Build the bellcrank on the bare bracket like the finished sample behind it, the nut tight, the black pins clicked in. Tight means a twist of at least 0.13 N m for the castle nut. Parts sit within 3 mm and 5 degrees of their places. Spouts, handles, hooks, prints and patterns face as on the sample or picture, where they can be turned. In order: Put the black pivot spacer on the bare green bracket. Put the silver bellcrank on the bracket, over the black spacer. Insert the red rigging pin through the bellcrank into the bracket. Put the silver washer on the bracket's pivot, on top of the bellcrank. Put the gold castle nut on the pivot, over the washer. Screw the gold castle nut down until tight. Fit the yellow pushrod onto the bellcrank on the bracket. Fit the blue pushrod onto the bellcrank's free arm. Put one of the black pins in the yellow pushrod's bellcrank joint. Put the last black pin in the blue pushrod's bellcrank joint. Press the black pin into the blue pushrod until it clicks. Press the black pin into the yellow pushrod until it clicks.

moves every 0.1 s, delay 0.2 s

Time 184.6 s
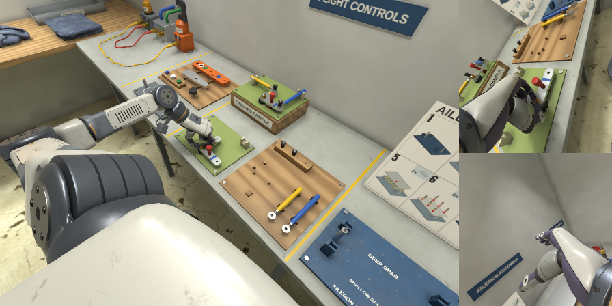C550 R650519220559526577580464451096t515488623i521606624m504606625r487607622l472604602e608591159 L476646380500600500400500506004t522466606i518439609m507455563r490457556l478458551e402586322 E549550

L501501499500506500500
L501501499500506500500
L500500500500499500500
hold
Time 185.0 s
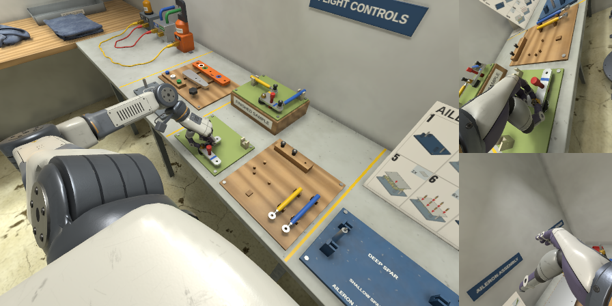C550 R650519220559526577580464451096t515488623i521606624m504606625r487607622l472604602e608591159 L476646380500600500401500513004t522466607i518439609m507455563r490457556l478458551e403586323 E549550

hold
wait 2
Lt499479487i506525482
L501499500t499493497i502509496
Lt500501500i500499500
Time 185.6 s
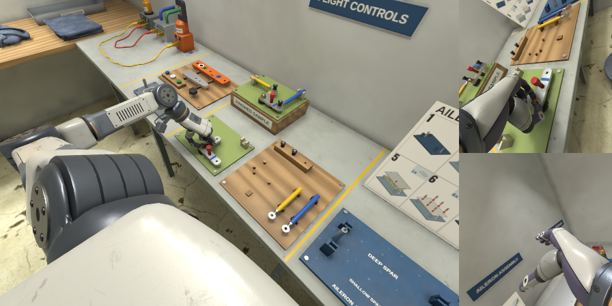C550 R650519220559526577580464451096t515488623i521606624m504606625r487607622l472604602e608591159 L476646380500600501401500510004t521466607i518438609m507455563r490457556l478458551e403586323 E549550

L500498500t500503500i500496500
L500498500t499505500i499493500m500500501
L500497500t497509500i499491499m500501505r500500503l500501501
L500494500t496507500i499495499m500500506r500502506l501502505
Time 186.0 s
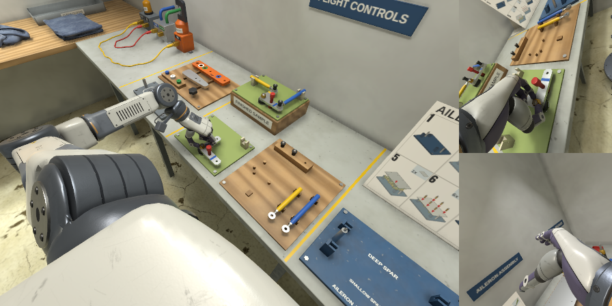C550 R650519220559526577580464451096t515488623i521606624m504606625r487607622l472604602e608591159 L476645380500600500401500511007t522468607i518436609m507455563r490457556l478458551e403586323 E549550

L500489500t497503499i500499499m500500506r500501504l500502504
L502481498m500500506r500502506l501502506
L504475495m500501505
L506472493r500502503l501501504
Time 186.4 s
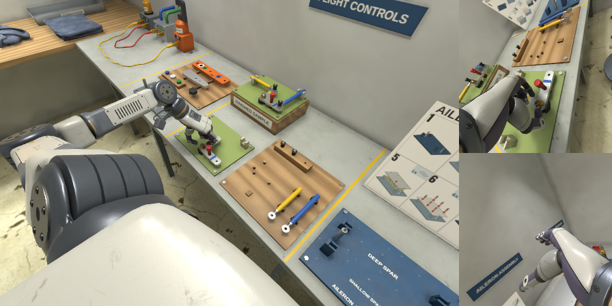C550 R650519220559526577580464451096t515488623i521606624m504606625r487607622l472604602e608591159 L476642380500600500401500511017t518475607i517431608m507456569r490458561l478460555e402585323 E549550

L507474492r500500502
L506480493t499500500m500500501
L504487495r500500501e498495500
hold
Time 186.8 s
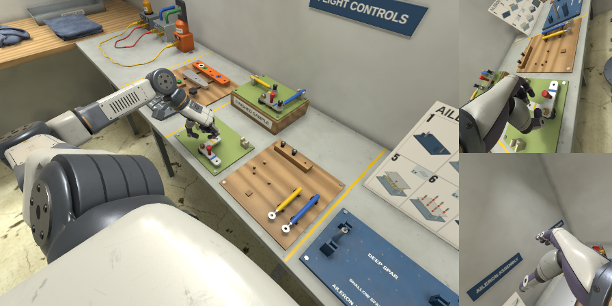C550 R650519220559526577580464451096t515488623i521606624m504606625r487607622l472604602e608591159 L479631377500600501401500511016t518475606i517431608m507457574r490460565l479461559e401584322 E549550

L501498499
hold
L500500500
hold
Lt500501501i500499502m500500501
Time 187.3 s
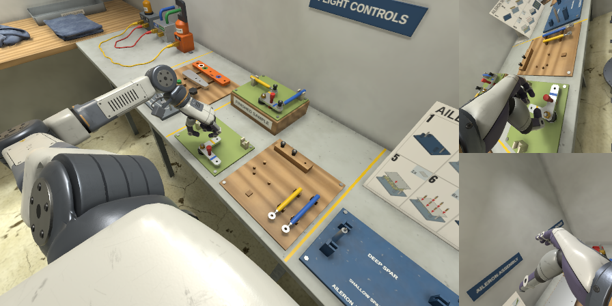C550 R650520220559526577580464451096t515488623i521606624m504606625r487607622l472604602e607591159 L479629376500600500401500511016t517475606i517431608m507456574r490460566l479461559e401582322 E549550

Lt501506509i500492511m499499512
Lt501519517i501478517m498489533
Lt500530516i503469514m499461547
Lt498530508i506473505m501441537
Li506486499m502453519
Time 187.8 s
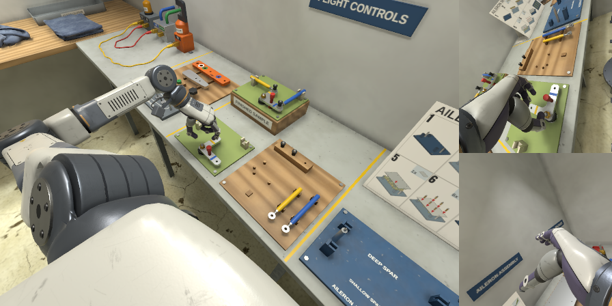C550 R650520220559526577580464451096t515488623i521606624m504606625r487607622l472604602e608591159 L479629376500600500401500511037t518486619i517415623m505453597r490460566l479461559e401583322 E549550

Lt498509499i504495499m501470503
hold
hold
Lt500501500
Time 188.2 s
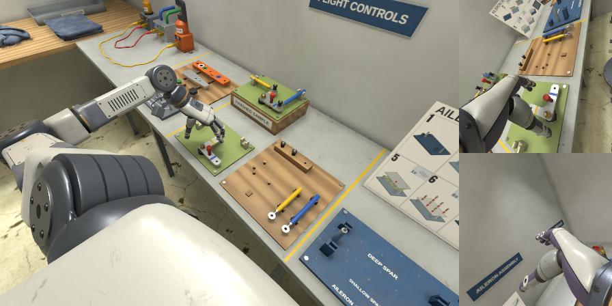C550 R650519220559526577580464451096t515488623i521606624m504606625r487607622l472604602e608591159 L479629376500600500401500511096t516511624i523395624m506399626r490460566l479461559e401583322 E549550

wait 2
L508499494499502499500t500495501i500502500m500502499
L517498487499505498500t500488501i500512500m500512499
L529497478498509495500t500486501i500511500
L537497471496512493500t500487500i500508499m500512500e507499511
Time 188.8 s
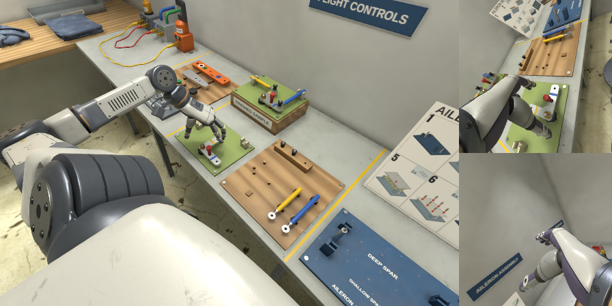C550 R650519220559526577580464451096t515488623i521606624m504606625r487607622l472604602e608591159 L480629375501600500401501512096t515511623i523397625m506394626r490460566l479461559e401583323 E549550

L542499467495514491500t500488500i500509499m500513500e510497516
L543500467495515491500t500487500i500512500m500513500e512495519
L542501468495515491500t500486500i500512500m500512500
L543501468495515491500t500488500i500512500m500512500
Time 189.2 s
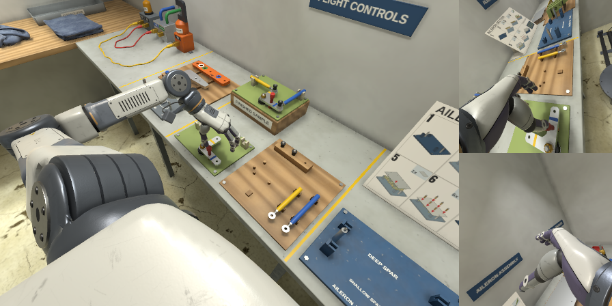C550 R650519220559526577580464451096t515488623i521606624m504606625r487607622l472604602e608591159 L494628364509599495404510527070t515495624i523410625m506409625r490460566l479461559e404582327 E549550

L544502467495515490500t500495500i500507500m501508500
L543503467495515490500t501488498i500507499m500506499r500500499l500499499
L543504467495515490500t500499500i500504500m500503500r499500500l500499500
L544505467495515491500t500498500i500502500
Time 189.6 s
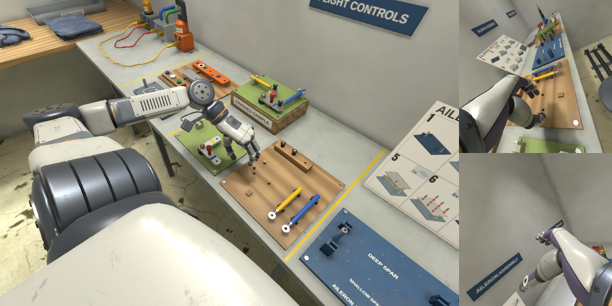C550 R650519220559526577580464451096t515488623i521606624m504606625r487607622l472604602e608591159 L512628351518597485414523545041t515481624i523425625m506425625r490460566l479461559e411581336 E549550

L544507468495515491500t501479494i499512498m500512497r500500499l500500499
L543510468496515491500t499501500i500501500m500501500r500500501l500500501
L537513472496513492500t501488497i500507499m500506499r500500499l500500499
L531516477497510494500t499512503i501494501m500495502r500500501l500500501
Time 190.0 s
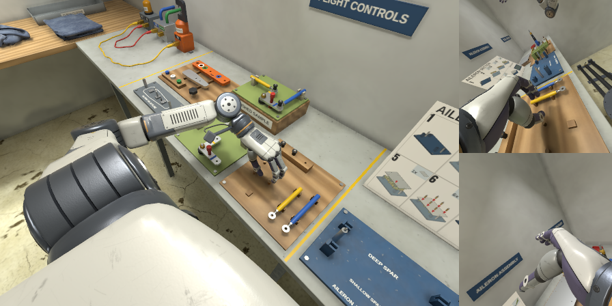C550 R650519220559526577580464451096t515488623i521606624m504606625r487607622l472604602e608591159 L527630339525594475427535558034t516477624i523428625m506428625r490460566l479461559e427597338 E549550

L520517486498505496500
L508515493
L501509498500500500500
Lt500502500
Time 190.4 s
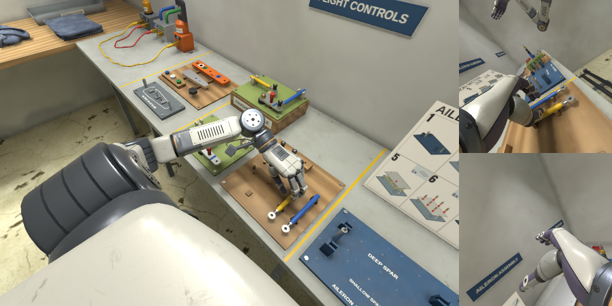C550 R650519220559526577580464451096t515488623i521606624m504606625r487607622l472604602e608591159 L542636327529589466442545567028t515473624i524431625m506430625r490460566l478461559e440608336 E549550

L500500501
hold
hold
L500505500t500495500i500504500m500505500
L500511500
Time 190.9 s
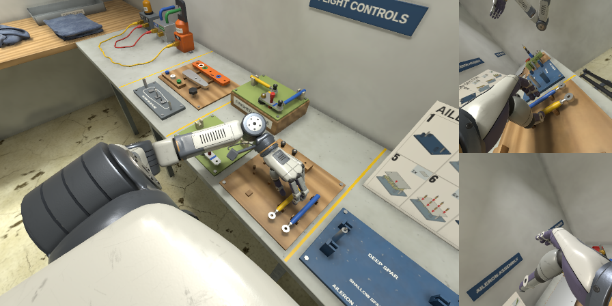C550 R650519220559526577580464451096t515488623i521606624m504606625r487607622l472604602e608591159 L543638327529589466442545568034t515478624i524429625m506429625r490460566l478461560e441609335 E549550

L500514500
L500513501t500496500i500504500m500505500
L500511500t500496500i500504500m500505500
L500509500
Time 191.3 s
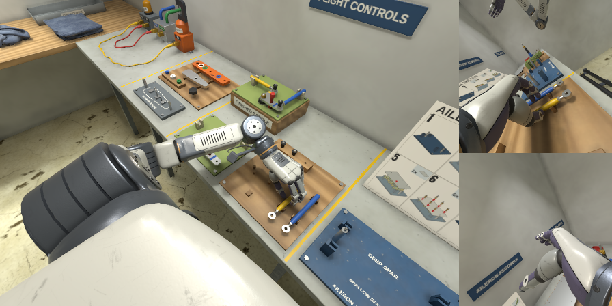C550 R650519220559526577580464451096t515488623i521606624m504606625r487607622l472604602e608591159 L543642327529589466442545567025t515473624i524433625m506433625r490460566l478461560e442610335 E549550

Lt500496500i500504500m500505500
Lt500496500i500504500m500505500
L500500500t500496500i500504500m500505500
Lt500501500i500504500m501500500
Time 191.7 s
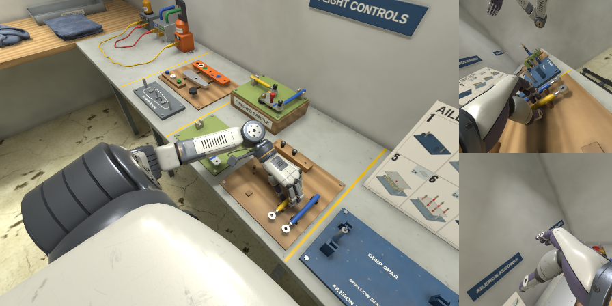C550 R650519220559526577580464451096t515488623i521606624m504606625r487607622l472604602e608591159 L543645327529589466442545567016t515469624i524437625m506439625r490460566l478461560e442612334 E549550

Li500504500
Li500504500m500500499
Lt500494499i499500500m499503499
Lt501488497i499503498m499506498r500500498l501500498
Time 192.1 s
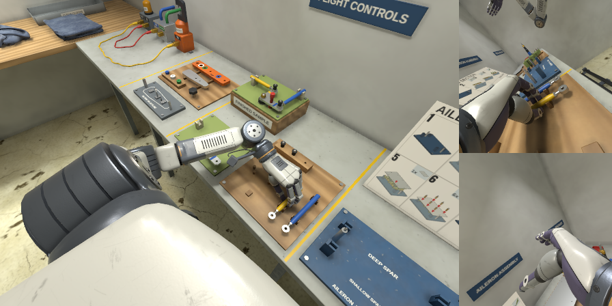C550 R650519220559526577580464451096t515488623i521606624m504606625r487607622l472604602e608591159 L543645327529589466442545567013t515469624i524441625m507441626r490460566l478461560e442611334 E549550

Lt502482495i498506497m499508497r500500497
Li499508497m500508497l501500497
Lm500508496r500500497
L500496500i499508497r500500497l501500497
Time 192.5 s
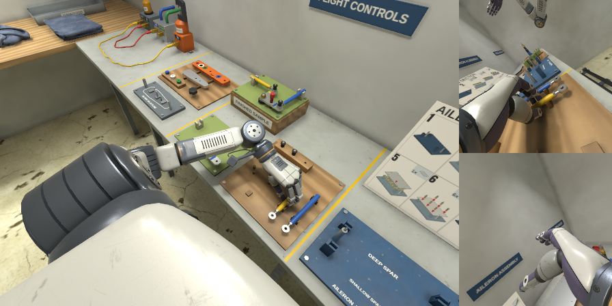C550 R650519220559526577580464451096t515488623i521606624m504606625r487607622l472604602e608591159 L543645327529589466442545567010t515467624i523442625m506442625r490460565l479461558e442611334 E549550

L500489500
L497482504500498500500m499508497r500500497l500500498
L491478509500494500500t501484494l500500498
L483480517500488500500
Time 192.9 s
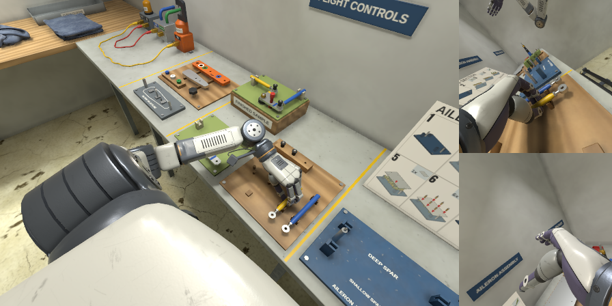C550 R650519220559526577580464451096t515488623i521606624m504606625r487607622l472604602e608591159 L543644327529589466442545567009t515467624i524442625m507443625r490460561l479461555e442611334 E549550

L476483524500484499500i499507498r500499497l500499498
L472487529500481499500e459476495
L471490531500480500500
L471493531500480500500r500499499l500499499
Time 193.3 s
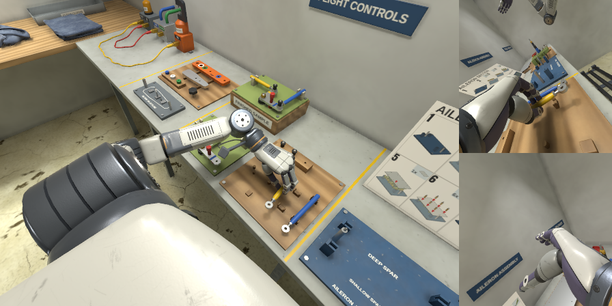C550 R650519220559526577580464451096t515488623i521606624m504606625r487607622l472604602e608591159 L537636333534589470433545559009t515467624i524442625m506443625r490460559l479460553e432605334 E549550

L471495531500480500500
L471496532500480500500
L471496532500480500500r499499499l500499499
L471497531500480500500
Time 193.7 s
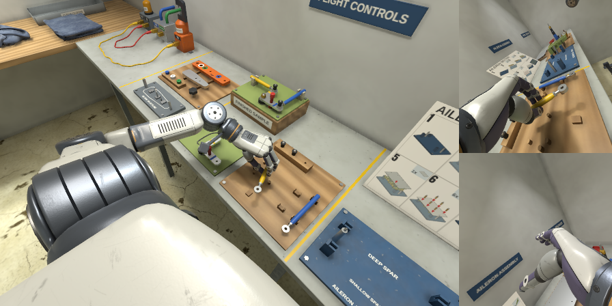C550 R650519220559526577580464451096t515488623i521606624m504606625r487607622l472604602e608591159 L527633344541589480421546540009t515467624i524442625m506443625r490459557l478459552e416596330 E549550

L471498531500480500500e479493479
L471499531500480500500e482494480
L471499531500480500500
L471500531500480501500
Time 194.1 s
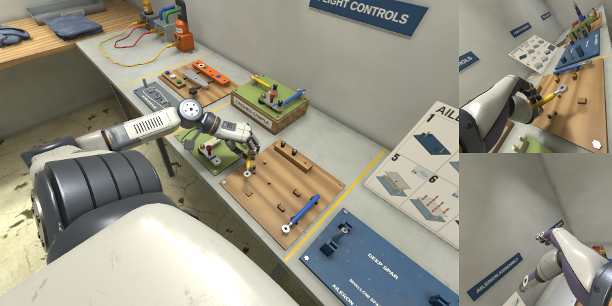C550 R650519220559526577580464451096t515488623i521606624m504606625r487607622l472604602e608591159 L514631360545589493412546513009t515467624i524442625m506443625r490458556l478458551e406593322 E549550

L471501532500480501500
L472501532500480500500e490497486
L472501532500480500500e491496488
L471502531500480500500t500484494r500499500e492494490
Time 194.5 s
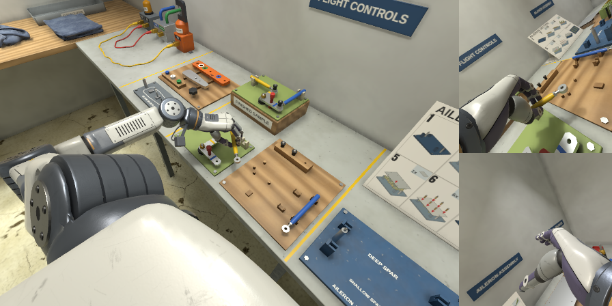C550 R650519220559526577580464451096t515488623i521606624m504606625r487607622l472604602e608591159 L503631373545589505412545488009t515467624i524442625m506443625r490458556l478458551e401592314 E549550

L471503531500480500500e493493492
L472504531500480500500
L473505531500480501500
L473507531501481501500
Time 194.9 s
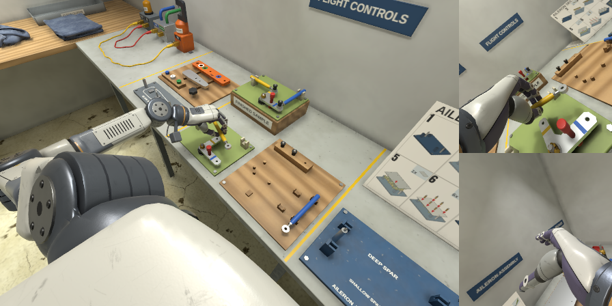C550 R650519220559526577580464451096t515488623i521606624m504606625r487607622l472604602e608591159 L491632386542589517419546464009t515467624i524443625m506443625r490457556l478458551e398590310 E549550

L475509529501484500500e497490505
L481512522500489500500e500498503
L488513513e504506502
L495511506e504509499
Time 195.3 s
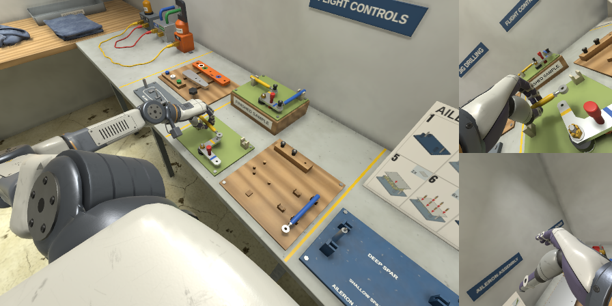C550 R650519220559526577580464451096t515488623i521606624m504606625r487607622l472604602e608591159 L480634399536589528430546445009t515467624i524443625m506443625r490457556l478458551e396586310 E549550

Le502505499
L500502500
hold
hold
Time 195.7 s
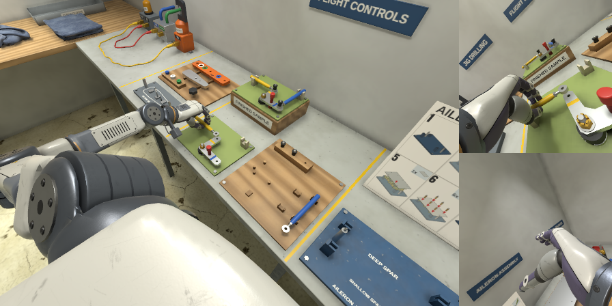C550 R650519220559526577580464451096t515488623i521606624m504606625r487607622l472604602e608591159 L477638403535589529433545441009t515467624i524443625m506443625r490457556l478458551e397589311 E549550

hold
Lt501484495i499506498m499509496
hold
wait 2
L500503500
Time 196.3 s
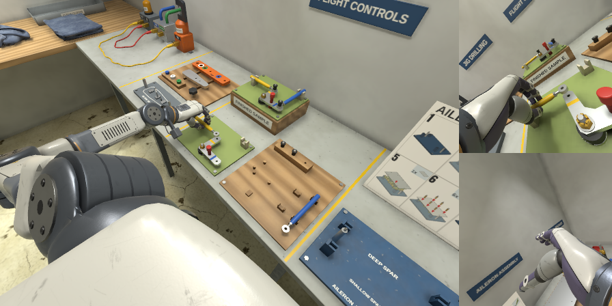C550 R650519220559526577580464451096t515488623i521606624m504606625r487607622l472604602e608591159 L477638403535589529433545442009t515467624i524443625m506443625r490457556l478458551e397589311 E549550

L501506501499500501500
L501509501
L501509500
L500509499
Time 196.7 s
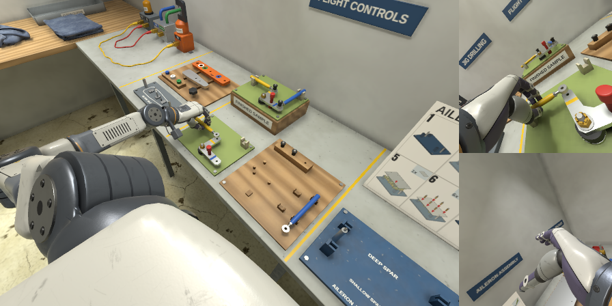C550 R650519220559526577580464451096t515488623i521606624m504606625r487607622l472604602e608591159 L477640403534589529433545441009t515467624i524443625m506443625r490457556l478458551e398589311 E549550

L500506500
L500504500
hold
hold
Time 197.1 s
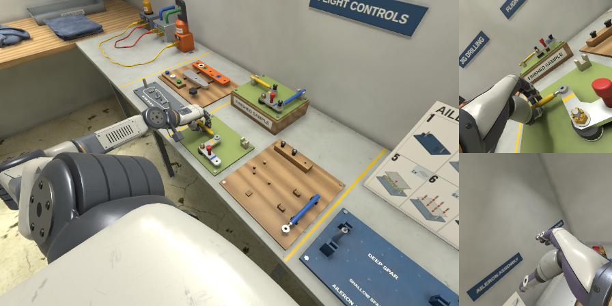C550 R650519220559526577580464451096t515488623i521606624m504606625r487607622l472604602e608591159 L477643403534590528432544441009t515467624i524443625m506443625r490457556l478458551e399591311 E549550

L500500500t500488496i499504498m500507496
L500499500t500496499i500502500m500502499
Lt500501500i500499500m500499500
L500497500t500503500i500497500m500497500
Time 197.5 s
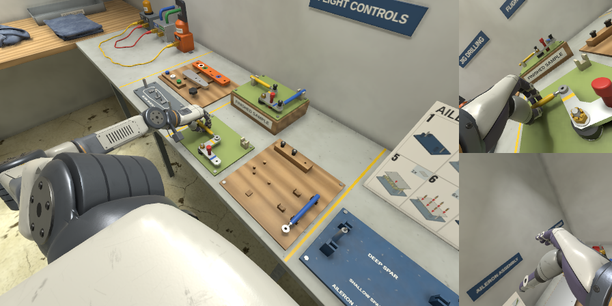C550 R650519220559526577580464451096t515488623i521606624m504606625r487607622l472604602e608591159 L477643403534590528432544441009t515467624i524442625m506443625r490457556l478458551e399591311 E549550

L500492500t500505500i500495500m500495500
L501485499500501500500t500511500i500487500m500486500r500500503l501502503e495487504
L507479492500505500500t500509500i500489500m500488500r500501504l500501503
L514475485500510500500t501505500m500492500r500502507l501502506
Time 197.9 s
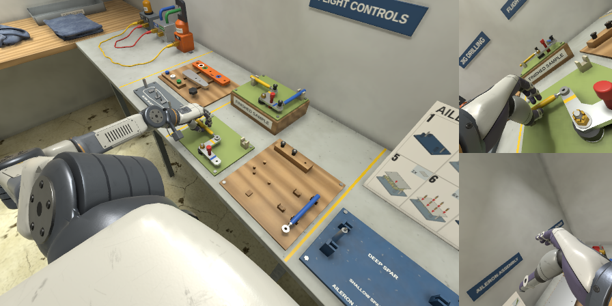C550 R650519220559526577580464451096t515488623i521606624m504606625r487607622l472604602e608591159 L477641403534590528432544441018t514471624i524439625m506439625r490457556l478458551e398590311 E549550

L521477476500515499500r500501504l500501503
L527482470500518499500r500499503l501502503
L531487466499520499500r500500502l501501503e503504502
L533489465499521499500r500500502e504502506
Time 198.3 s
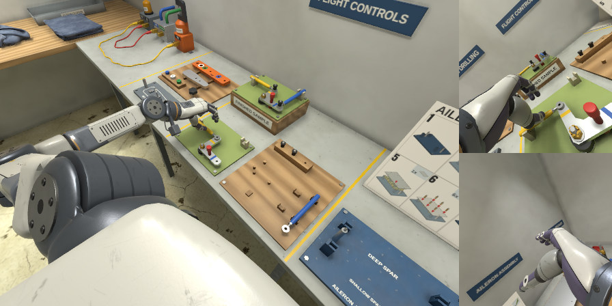C550 R650519220559526577580464451096t515488623i521606624m504606625r487607622l472604602e608591159 L482633397537590524426544450035t515478624i524429625m506429625r490459562l478460556e397588311 E549550

L532491465500520499500e505503507
L532494465500520499500r500500501l500500501e507504509
L533495464499520499500r500501501e508503512
L533496464499520499500e510503515
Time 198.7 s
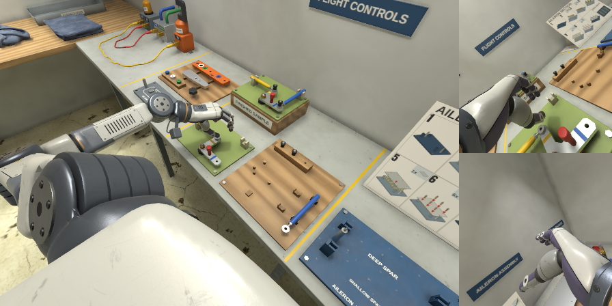C550 R650519220559526577580464451096t515488623i521606624m504606625r487607622l472604602e608591159 L495628383543589513415545472034t515478624i524429625m506429625r490459564l479461559e398589312 E549550

L533497464499520498500r500501501e511502517
L533498465500520498500e513500520
L533499464500520499500
L533500465500520499500
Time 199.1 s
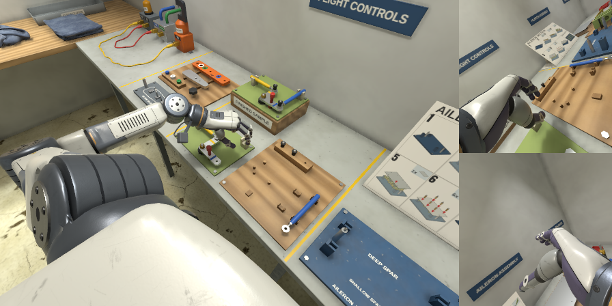C550 R650519220559526577580464451096t515488623i521606624m504606625r487607622l472604602e608591159 L510626365547588498412547500034t515478624i524429625m506429625r490460566l479461559e402590318 E549550

L533501465500520499500
L533501465499520499500
L533503465499520499500
L534504464499520498500
